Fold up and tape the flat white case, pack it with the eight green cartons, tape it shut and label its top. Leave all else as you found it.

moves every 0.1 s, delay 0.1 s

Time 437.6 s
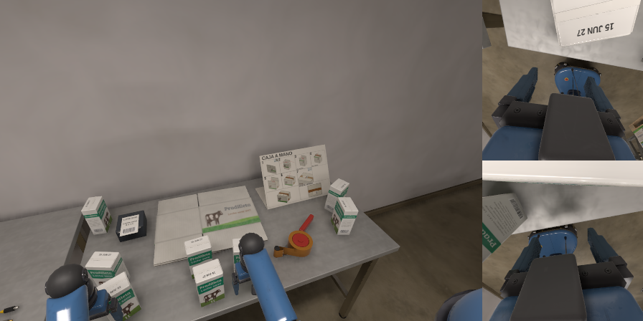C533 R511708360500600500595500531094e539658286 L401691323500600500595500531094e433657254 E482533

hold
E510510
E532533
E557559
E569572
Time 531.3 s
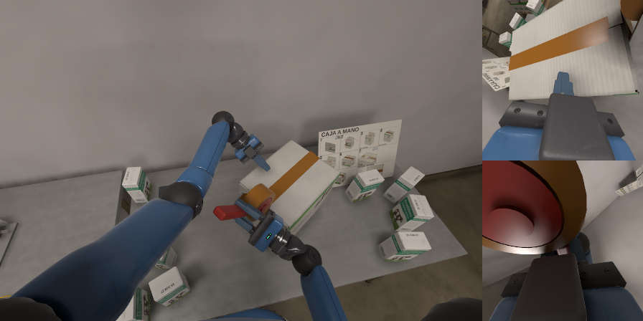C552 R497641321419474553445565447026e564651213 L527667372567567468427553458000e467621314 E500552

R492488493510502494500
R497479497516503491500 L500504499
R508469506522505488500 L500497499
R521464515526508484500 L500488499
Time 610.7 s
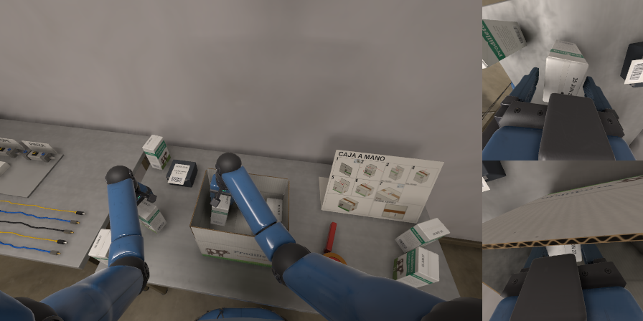C552 R484698356486599503598515484062e533643284 L405711352500600500548500588090e435649278 E500552

R499516502
R500511500500501500512 L500499499500500500460
R500504500 L500499499500500500460
R501500499 L500499499500500500460
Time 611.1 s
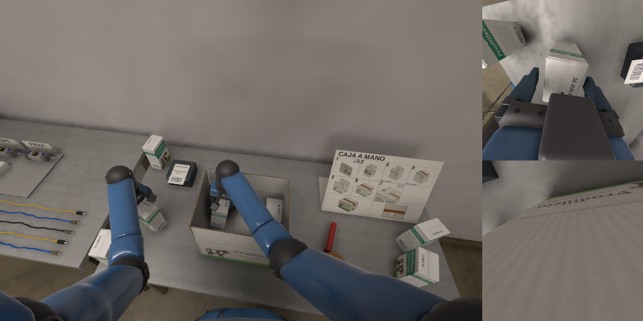C552 R483708358486599503598515484063e531642286 L405711352500600500548500588090e435649278 E500552

R502501499500500501500 L500500499500500500460
R502501499 L500500500500500500460
L501501499500500500490
L500500499500500500490
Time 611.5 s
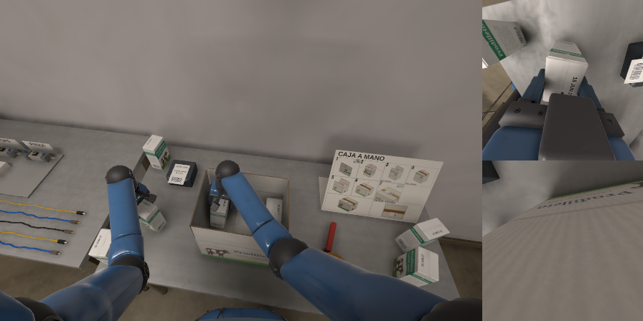C552 R483708358485599503597515484075e532642287 L405710353500600500548500587063e435649279 E500552

L500500499500500500490
hold
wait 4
R501493499 L501492499
R502486499 L501483500500501500500
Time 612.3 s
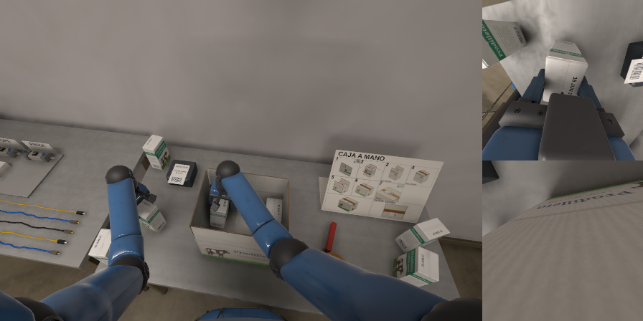C552 R483708358485599503597515484075e532642287 L405710353500600500549500587063e435649278 E500552

R505476497 L504470505501506499500
R510467492 L509464508502513499500
R515461487 L517466511503522498500
R519458484501500501500 L522474514504530497500
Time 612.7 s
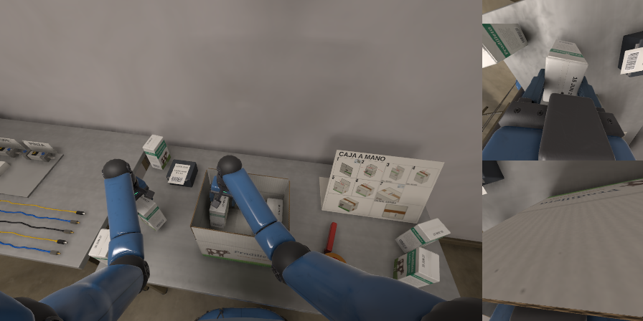C552 R486698356485599503597515484074e534644284 L408702353501600500557499582063e436649278 E500552

R524457487504500502500 L525481517505534497500
R529456493507501503515 L526484518505536497500
R534456500510501504500 L526484517505537497500
R538455505512501505500 L525484516505535498500
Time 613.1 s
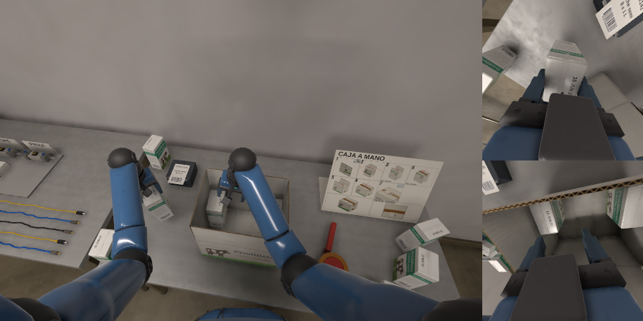C552 R495679352482598510597519484074e539648278 L418694361507600504589492544063e437647283 E500552

R541454506514502506500 L521487513505528498500
R540455505515502506500 L515489508504520499500
R531464503512502504500 L508492503503511499500
R521475502508501502500
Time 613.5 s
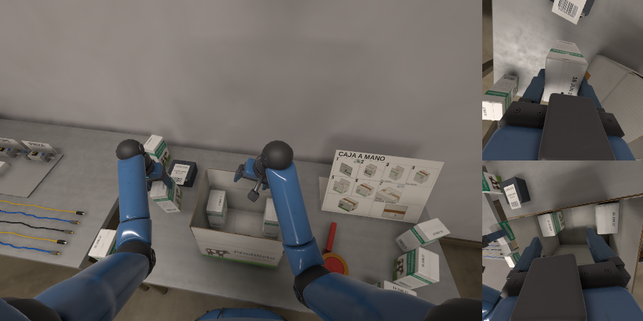C552 R512660354474592530594530487089e547651273 L426690366512599506599487502063e438646286 E500552

R511487501504501501500
hold
R500499500 L499496500
hold
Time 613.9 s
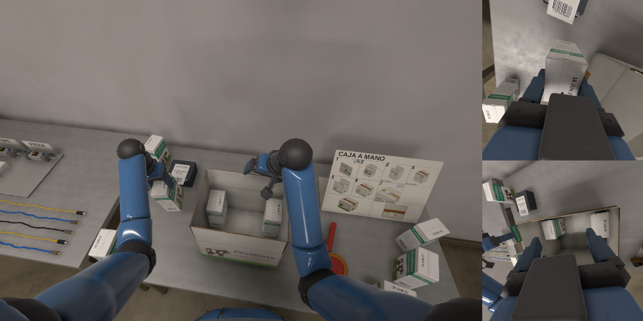C552 R518653355473589537593534487089e549652273 L427690367513599507599487499063e438646286 E500552

hold
hold
R502499498 L501495498
R502499498 L501495498
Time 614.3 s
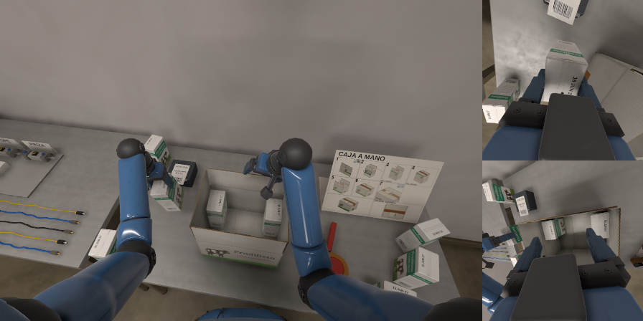C552 R518653355473589537593533487089e549651273 L427690367513599507599487499063e438645286 E500552

hold
hold
B499500500
B492501501
B478501501
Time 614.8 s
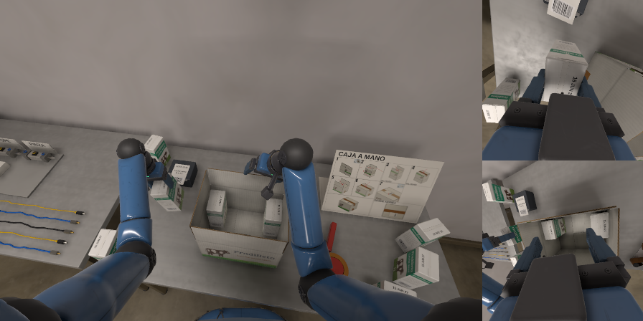C552 R518653355473589537593533487089e549651273 L427689367513599507599487499063e438646286 E500552

B463502501
B452503501
B445503502
B443503502
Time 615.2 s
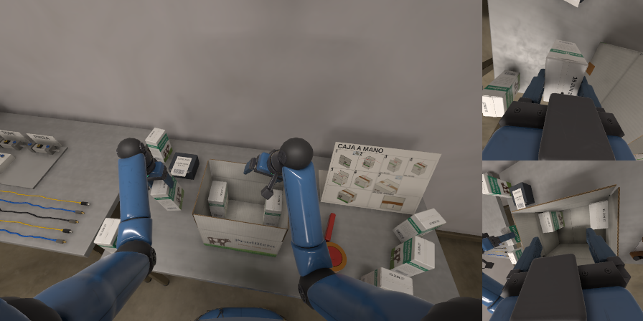C552 R518654354473589536593533487089e549651270 L427690366513599506599487499063e438645283 E500552

B447503502
B455503502
L501499505 B467501501
L501499505 B481501500
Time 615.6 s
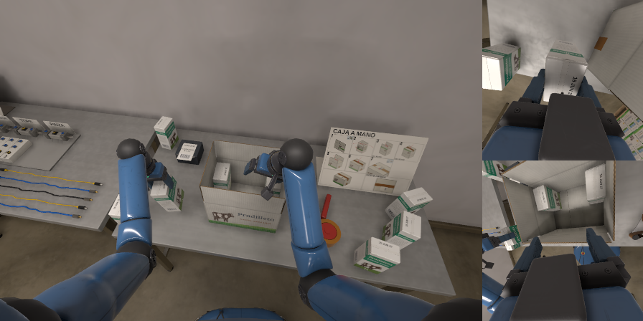C551 R518653356473589537593534488089e549652276 L427689368513599507599487499063e438646289 E500552

hold
hold
hold
hold
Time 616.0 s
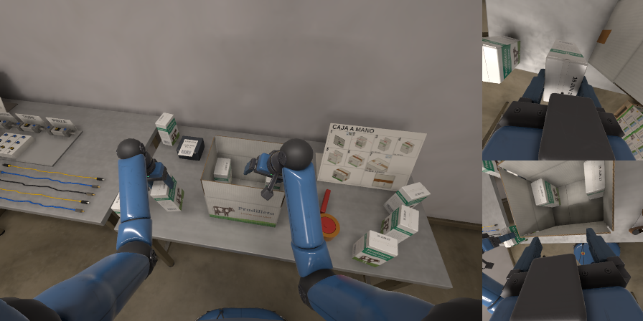C552 R518653355473589537593534488089e549652273 L427689367513599507599487499063e438646286 E500552

hold
hold
R514502494502496498500 L503486501502507504500
R529508494504492495500 L507476509503516508500
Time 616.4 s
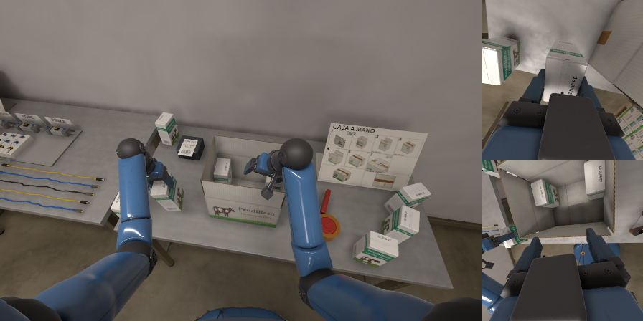C552 R518653355473589537593533487089e549652273 L427689367513599507599487499063e438646286 E500552

R546513492505488492500 L512463517505525512500
R559517489505484490500 L516454521507532516500
R565518485505482488500 L519446523510535517500
R565519483504482487500 L520443522512535516500
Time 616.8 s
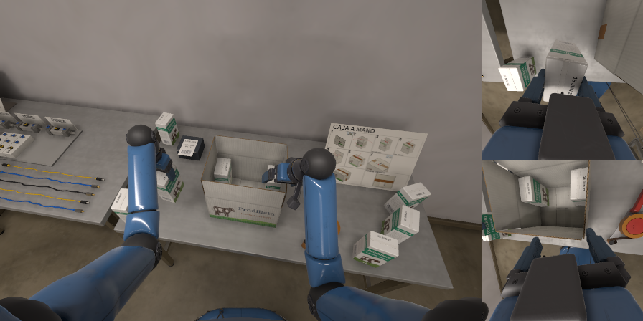C552 R537659351476589538597523507089e555654264 L431676373497599511593507464063e443643290 E500552

R563520481502482486500 L521441521512535514500
R561522480500481486500 L523442520512536513500
R560524481498481486500 L527444519513537511500
R561526481497481486500 L532448517513538510500
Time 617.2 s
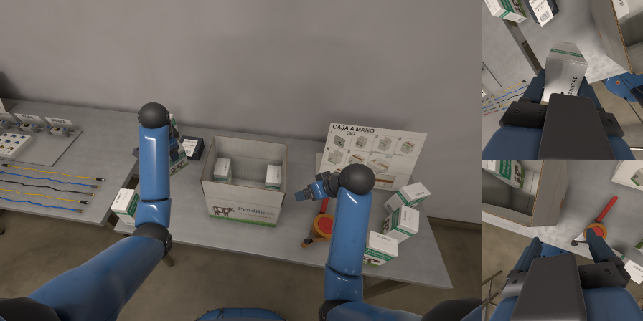C552 R564668344483592536594504535089e559656257 L440652383488594533557533425063e448640296 E500552

R561526479495481487500 L536453513511538508500
R560526477494481488500 L538460508509538507500
R560525475493480489500 L540470504508539506500
R560524473492480490500 L541480500507539505500
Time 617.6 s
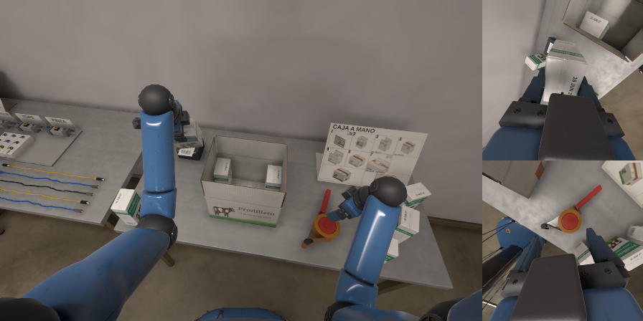C552 R590679335491596526579491561089e562656255 L455634389503587550503550413063e451636301 E500552

R559523472491480491500 L541490496506539504500
R558521472489479492500 L541500492505540504500
R555518472489480494500 L540510489504540503500
R548515474490483496500 L539516486503540502500
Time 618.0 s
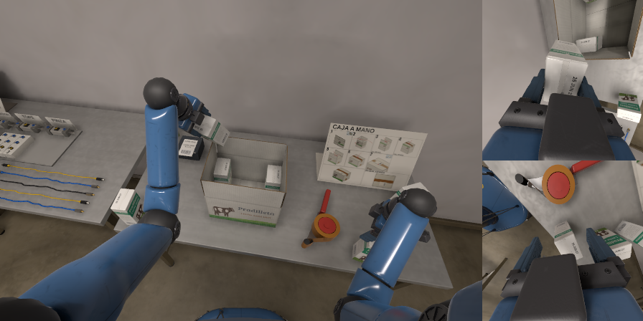C552 R615690324497599511554492583089e569655258 L473630389528584546450554432063e453635303 E500552

R532509483493489497500 L537522483503540501500
R514503492496495498500 L535526481503540500500
R504500496498498499500 L532528480503540499500
L529527480503538497500
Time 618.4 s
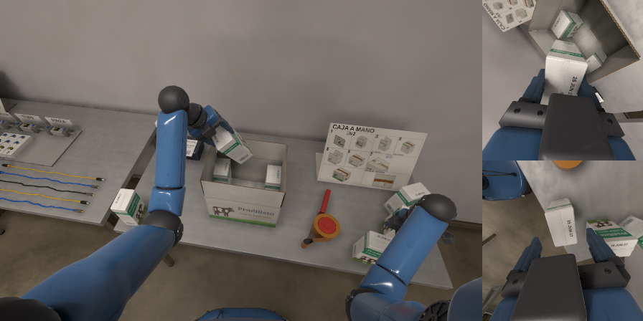C552 R629694317500600500539500592089e574653261 L490640382548584525419553475063e454636301 E500552

L522520483502531496500
L515513488501522496500
L507505493501511497500
L502499497
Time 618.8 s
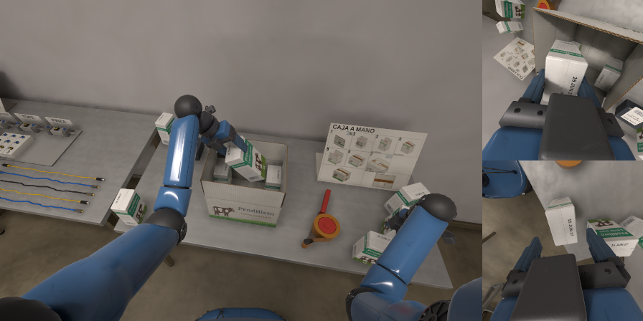C552 R630694316500600500538500593089e575653261 L500651376557582501419556516063e457635302 E500552

hold
L499496498
L499497498500500498500
hold
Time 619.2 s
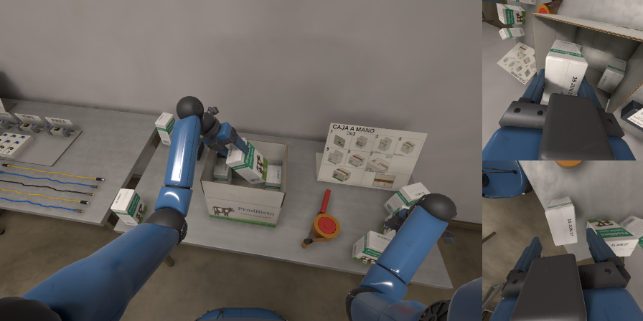C552 R630694316500600500538500593089e574653261 L501651375557582500419556519063e457635302 E500552

R500499500 L500496499
hold
L500496499500500497500
R499500499
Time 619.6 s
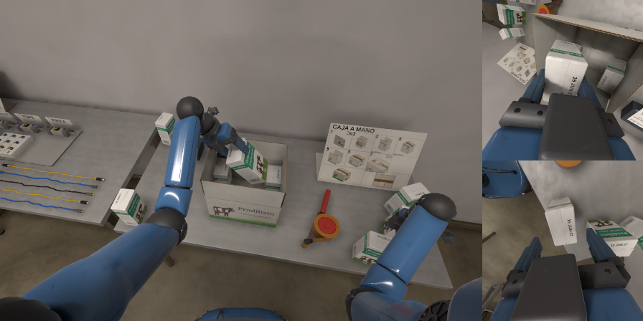C552 R630694317500600500538500593089e574653261 L501651375557582500419556519063e457635302 E500552

hold
L499496498
R500503499 L502499496500500500500
R501510499 L508505492500500504500
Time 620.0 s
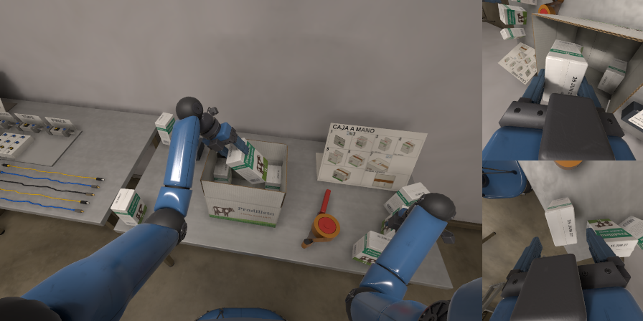C552 R629694317500600500538500593089e574653261 L501651375558581500420557518063e457635302 E500552

R501519498 L514512487499501508500
R501528499 L520518483499501511500
R500530499 L522519484499501512500
R500525499 L521516486499501511500
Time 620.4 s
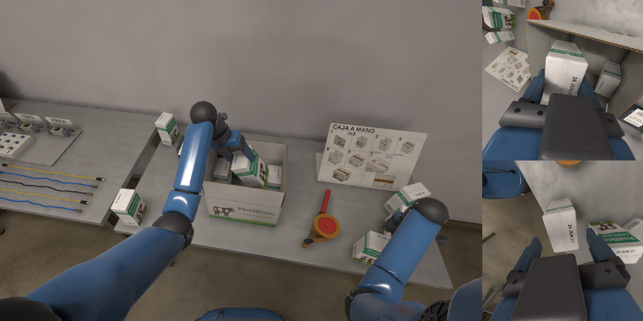C552 R630703317500600499538501592089e574653261 L506658371546589499413545518063e462636299 E500552

R500516499 L519515490499500510500
R500506499 L520518492499500510500
L521521494499500510500
R500499499 L521526494499500509500
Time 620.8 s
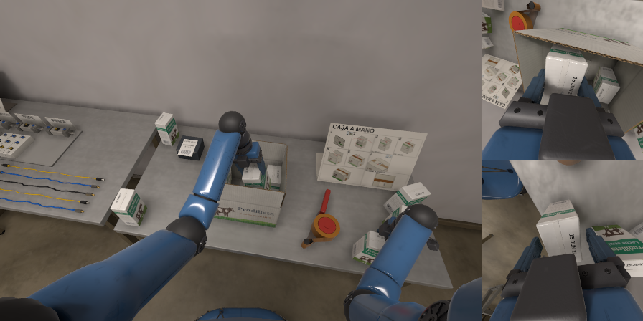C552 R630711317500600499538501592089e573654260 L515668367528596497406528519063e470636297 E500552

L519533495500500506500
L516539495500500503500
L513542496
L511542496500500500500
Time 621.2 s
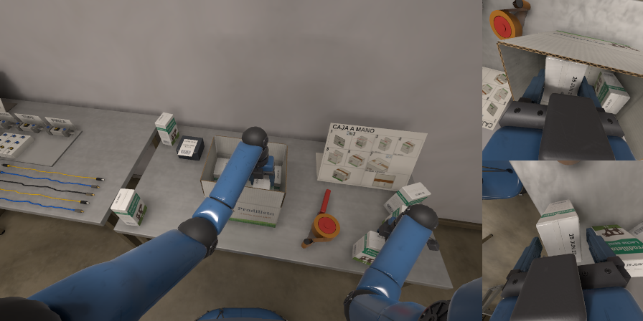C552 R630711317500600500538500592089e573654260 L524684365517599497403517518063e476635296 E500552

L509538497
L506532497
L503523498
L501514499
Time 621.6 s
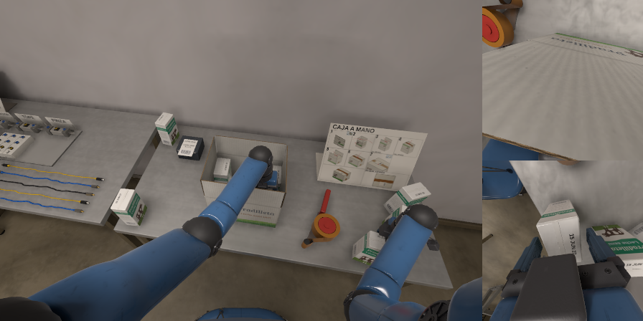C552 R630711317500600500538500592089e573654260 L528703364516599497403516518063e479633296 E500552

R499499499501501500460 L501508500500500501512
R499499499501501500460
R500499499500500500460
hold
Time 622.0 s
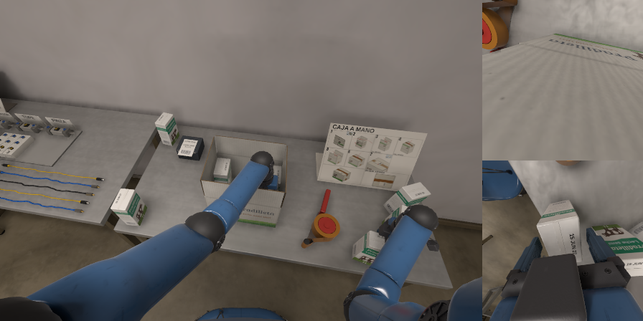C552 R630711317500600500539500592089e573654260 L529708364515599497403515518063e481631299 E500552

R500500500500500500460
R499500500500500500460
R499501500500500500490
R499501500500500500490
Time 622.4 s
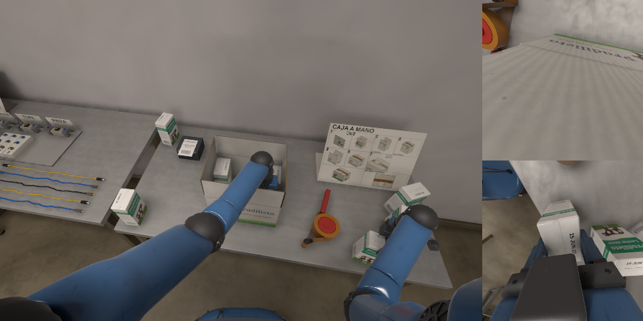C552 R630710317500600500538500592062e573654261 L529707364515599497403516518075e480631299 E500552

R499501500500500500490
hold
L499500500
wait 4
R499490500 L498492500
R498478502 L497483501
R494462511502498499500 L493471505
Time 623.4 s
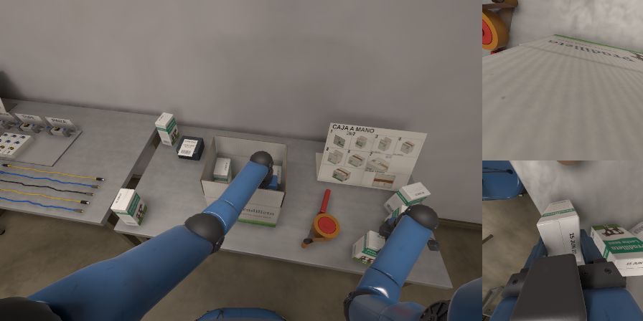C552 R629710317500600500538500592062e573654260 L528706364515599497403515518075e480632298 E500552

R487449521505495498500 L488462509500499500500
R478446532508493497500 L481457515500497500500
R472450541510491497500 L473455520500493501500
R469453546512489497500 L464456522501484502500
